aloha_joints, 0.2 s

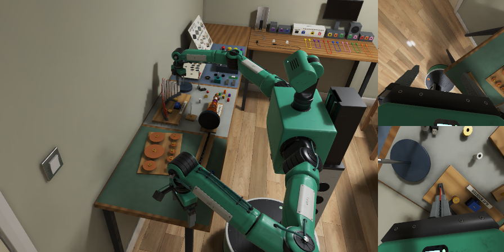R joints 99 56 -111 44 -76 84 124, 664 -677 119, 0 1 -100, -68 74 0, 3. L joints 120 74 -101 106 103 -105 66, 499 455 285, 0 0 -100, 55 -84 0, 110. Torso joints 574. Base. Camera 424 1045 1116, 8 -78 -62, -99 -10 1
[2.098, 1.294, -1.768, 1.843, 1.794, -1.828, 1.145, 1.00, 1.724, 0.980, -1.939, 0.769, -1.329, 1.463, 2.157, 0.02, 0.574, 0.000, 0.000, 0.000]

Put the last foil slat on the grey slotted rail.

[2.098, 1.294, -1.768, 1.843, 1.794, -1.828, 1.145, 1.00, 1.723, 0.984, -1.939, 0.772, -1.330, 1.461, 2.156, 0.00, 0.574, 0.000, 0.000, 0.000]
